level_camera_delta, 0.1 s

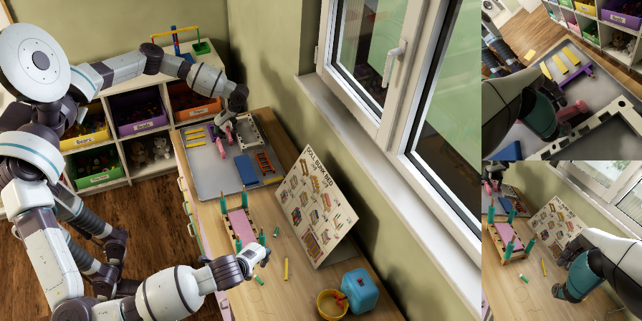R -16 1289 774, 9 99 12, 62 -15 77, 40, tips 22 28 153, 33 88 154, 9 88 154. L -132 1518 1701, 21 98 5, 96 -22 19, 34, tips 21 -31 153, 33 -85 154, 9 -85 155. Base. Camera 1564, -3 71 70, 100 5 0

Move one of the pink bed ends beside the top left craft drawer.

R500500500500500500501t500500500i500500500m500500500 L500500500500500500491t500495500i500504500m500506500 B500500500
